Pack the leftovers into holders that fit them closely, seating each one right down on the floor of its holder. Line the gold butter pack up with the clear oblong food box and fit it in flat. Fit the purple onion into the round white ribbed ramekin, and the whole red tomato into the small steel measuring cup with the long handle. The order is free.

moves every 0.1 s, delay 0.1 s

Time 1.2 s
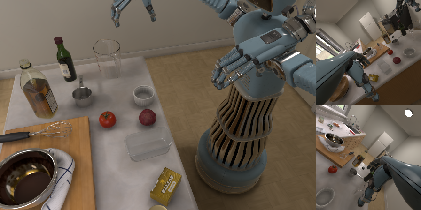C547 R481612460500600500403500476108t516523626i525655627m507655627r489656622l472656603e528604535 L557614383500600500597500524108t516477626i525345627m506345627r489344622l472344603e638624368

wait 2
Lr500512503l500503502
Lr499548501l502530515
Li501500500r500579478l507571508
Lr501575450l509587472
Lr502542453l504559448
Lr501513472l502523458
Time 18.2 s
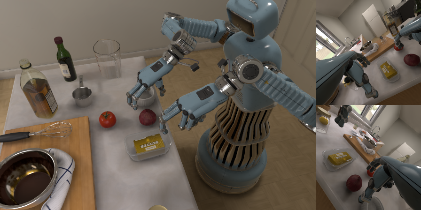C547 R492670412501600501416501446104t516529627i525649627m506649627r491563572l479561563e517644506 L521650369499600500595501532103t516471626i526351628m507351627r491437572l479439563e622642367

R500507492
R501502498499499500500
hold
hold
R500511500t500501501i500494500m500495500 L500500501
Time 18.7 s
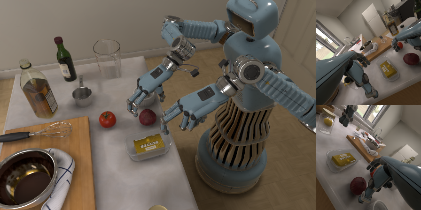C547 R492672410500600501417501444104t516529627i525649627m506649627r491563572l479561563e517645505 L521650369500600500595500532103t516471626i526351628m507351627r491437572l480439563e621642367

R500523500t500502502
R500529500t500503500i500494500m500495500
R500528501t500506499i500494500m500495500
R501522501i500494500m500495500
R501514500i500494500m500495500
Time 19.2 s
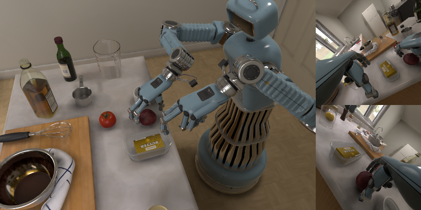C547 R492686410500600500417500444090t516534628i525639627m506641627r491563572l479561563e515653506 L521650370500600500595500532103t516471626i526351628m507351627r491437572l480439563e621642367

R500506500i500494500m500495500
Rt500504499i500494500m500495500
Ri500494500m500495500
Rt500505500i500499500m500495500
Rt500505500m501495500
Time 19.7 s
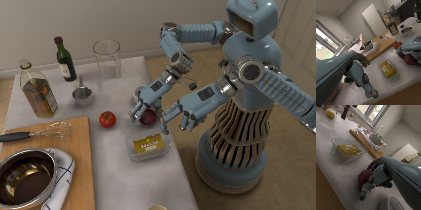C547 R492687410500600500417501444078t516538627i525631627m506634627r491563572l479561563e514654506 L521650369500600500595500532103t516471626i526351628m507351627r491437572l480439563e621642367

Rt500505500m501495500
Rt500505500m500495500
Rt499500500i500499500m500499500
Rt500503501i500496501m500497500r500500498l501500498
Rt500508501i500492501m500494500r500499496l501500496
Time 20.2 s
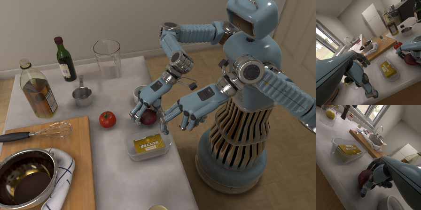C547 R492687410500600500417500444071t516543628i525631627m507630627r491563572l479561563e514654506 L521650369500600500595500532103t516471626i526351628m507351627r491437572l480439563e622642367

Rt500512501i500491501m500491500
Rr500500496l501500496 L501499501
Rt500511500i499491500m500490499r500500496l501500497
Rr500500496l501500497
Rr499500496l500500497
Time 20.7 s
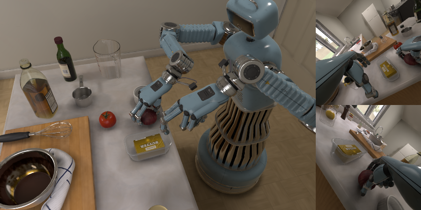C547 R492687410500600500417500444066t516547628i526629628m507629627r491562565l480561557e514654506 L521650370500600500595500532103t516471626i526351628m507351627r491437572l480439563e622642367

Rr499500496l500500497
hold
R501495501r500501497l501501497
R501488501
R500478502r500501498l500501497
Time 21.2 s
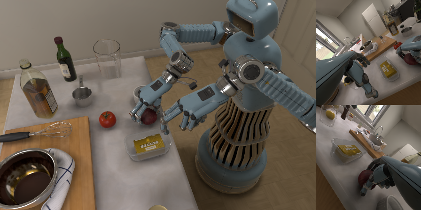C547 R492685410500600500417501444066t516547628i526629628m507629627r491562560l479562553e515653506 L521650370500600500595500532103t516471626i526351628m507351627r491437572l480439563e622642367

R499471506r499501498
R498467516
R496469527e499482523
R494479538r499502499
R493491544
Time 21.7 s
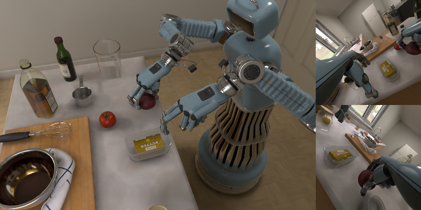C547 R490670421500600500417500444066t516547628i526629628m507629627r490563558l478563551e514645516 L521650370500600500595500532103t516471626i526351628m507351627r491437572l480439563e622641367

R492500543
R493502538
R496503530
R498503521
R499502511 L500500500
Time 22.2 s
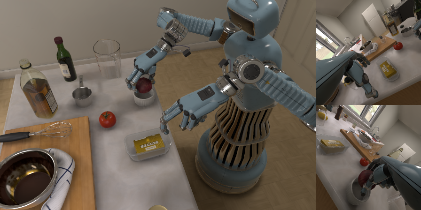C547 R487671439500600500417500444066t516547628i526629628m507629627r490564558l478563551e512648534 L521650370500600500595500532103t516471626i526351628m507351627r491437572l480439563e622641367

hold
hold
hold
R500504500
R500510501
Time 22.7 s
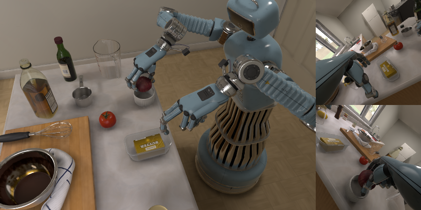C547 R487672440500600500417500444066t516547628i526629628m507629627r490564558l478563551e512649534 L521650370500600500595500532103t516471626i526351628m507351627r491437572l480439563e622641367

R500514501
R501515500
R501512500 L501499500
R501508500
R500503501
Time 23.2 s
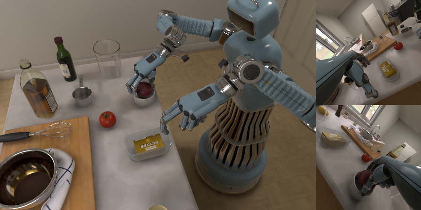C547 R487679440500600500417500444066t516547628i526629628m507629627r490564558l478563551e511653535 L521650369500600500595500532103t516471626i526351628m507351627r491437572l480439563e622641367

hold
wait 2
Rt501505500i499496500m500495500
R500499500t500501500i500500501m500499500
Rt500498500i500502500m500502500
Rt500496500i500504500m500504500
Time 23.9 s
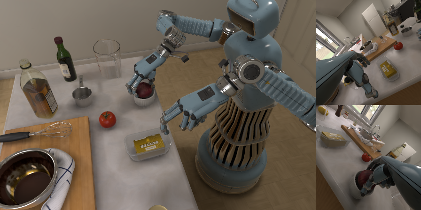C547 R487679440500600500417500444069t516546628i526631628m507631628r490564558l478563551e511653535 L521650370500600500595500532103t516471626i526351628m507351627r491437572l480439563e622641367

R501499501t500489499i500512500m500512500r500500502l500500502
Rt500487499i500514500m500514500r501497505l501498506
Rt500491498i500510499m500510499r500499508l501499504
Rr500500505l502499507
R500496500r500500503l501500505
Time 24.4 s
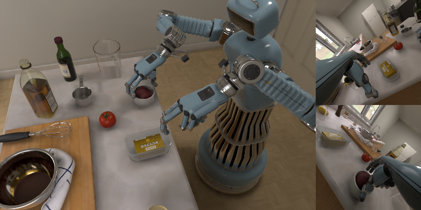C547 R487679440500600500417500444096t516533626i526645627m507645627r490562565l479561557e512653535 L521650370500600500595500532103t516471626i526351628m507351627r491437572l480439563e622641367

R500488500r500500503l501500505e502489499
R499479499l501500503
R497471497t500499500r500500503
R489473489r500500503l501500501
R476484476l501500501
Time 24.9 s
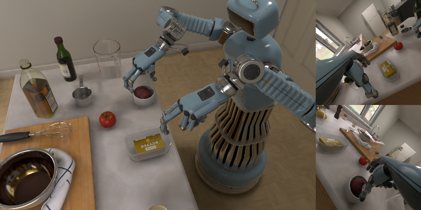C547 R485668438501600500417501444096t516533626i526645627m507645627r491562569l479561562e513646532 L521650370500600500595500532103t516471626i526351628m507351627r491437572l480439563e622641367

R466494467r500501502
R463499465r500501502
R464501466
R464502465
R465506467
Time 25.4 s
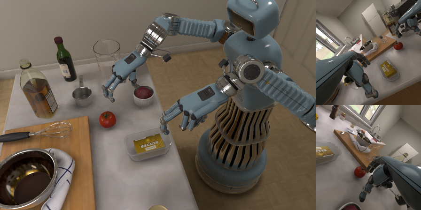C547 R465667419502600501417502444096t516533626i526645627m507645627r491563571l479561563e515646509 L521650370500600500595500532103t516471626i526351628m507351627r491437572l480439563e622641367

R469510470
R475513477
R482514484
R489512491
R495506496
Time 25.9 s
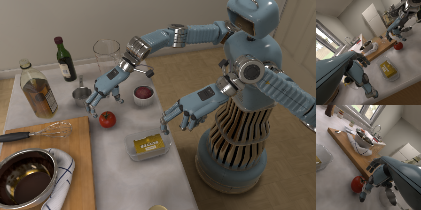C547 R454673408501600501417502444096t516533626i526645627m507645627r491563572l479561563e522648491 L521650369500600500595500532103t516471626i526351628m507351627r491437572l480439563e622641367

hold
hold
R499510501t500504500i500495500m500495500
R499520501
R500525501t500505500i500494500m500494500
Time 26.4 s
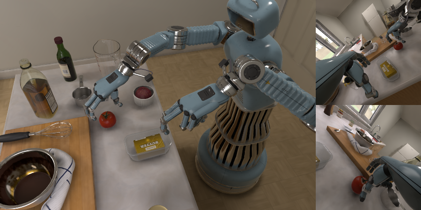C547 R453678408500600501417500444088t516537627i526641627m507641627r491563572l479561563e521651492 L521650369500600500595500532103t516471626i526351628m507351627r491437572l480439563e622641367

R501525500t500505500i500494500m500495500
R501519500t500505500i500494500m500495500e495508504
R500512500t500505500i500494500m500495500
R500505501t499505500i500494500m500495500
Rt499505500i500494500m500495500
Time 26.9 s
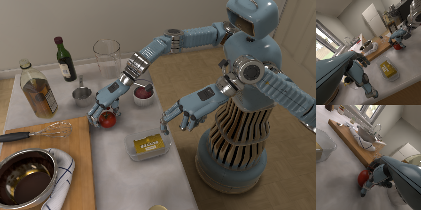C547 R453687407500600500417500444071t517546628i526632627m507634627r491563572l479561563e518656495 L521650369500600500595500532103t516471626i526351628m507351627r491437572l480439563e622641367

Rt500505500i500494500m500495500
Rt501500500i500500501m500495500 L500500501
Rt500501500i500498500m500499500
Rt500504500i500496500m500498500r500500498l501500498
Rt499508500i499494500m500496500r500499496l501500496
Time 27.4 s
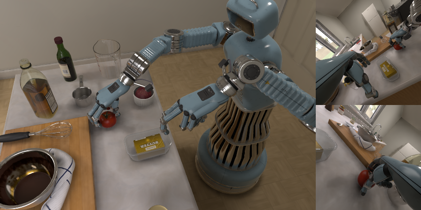C547 R453687408500600500417500444065t516549628i526630627m507630627r491563571l479561563e518656495 L521650370500600500595500532103t516471626i526351628m507351627r491437572l480439563e622641367

Rt500509500i499494500m500495500
Rt500509500i499492500m500494500r499500496l501500496
Rm500493500r499500496l501500497
Ri500492500l501500497
Rr500500496l500500497
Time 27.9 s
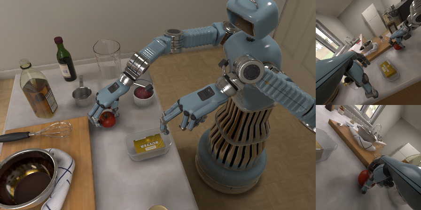C547 R453687407500600500417500444059t516553628i525628627m507628627r491562565l479561557e518656495 L521650370500600500595500532103t516471626i526351628m507351627r491437572l480439563e622641367

hold
Rr500500496l500500497
hold
Rr499501497l501501497
hold
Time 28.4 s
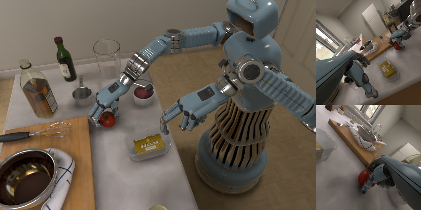C547 R453687407500600500417500444058t516553628i526628627m507628627r491562559l479562552e518656495 L521650370500600500595500532103t516471626i526351628m507351627r491437572l480439563e622641367

hold
Rr499502499l500501498
hold
R500498501
hold
hold
R501499501
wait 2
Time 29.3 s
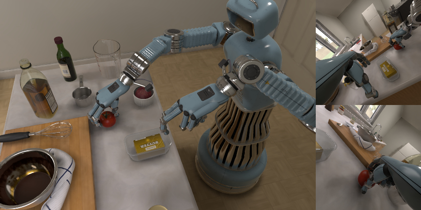C547 R453687408500600500417500444058t516553628i526628627m507628627r490564558l478563551e518656495 L521650370500600500595500532103t516471626i526351628m507351627r491437572l480439563e622641367

R500494500
R500486500
R501476501500501501500
R499469503499502502500
R491463510499503502500
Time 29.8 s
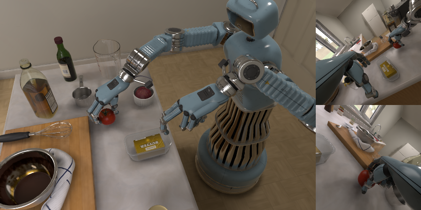C547 R453680408499600500416500445058t516553628i526628627m507628627r490564558l478563551e520651494 L521650370500600500595500532103t516471626i526351628m507351627r491437572l480439563e622641367

R483462519499504502500
R475473528498505503500
R468487535498505503500
R464496537498504503500
R465499536499504503500
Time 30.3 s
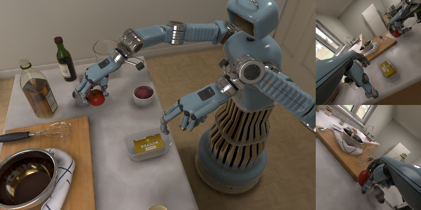C547 R440666421495600497412494452058t516553628i526628627m507628627r490564558l478563551e519647498 L521650370500600500595500532103t516471626i526351628m507351627r491437572l480439563e622641367

R469501534499504503500
R473501529499504503500
R478502523499504503500
R485503516499503502500
R493501509499502501500
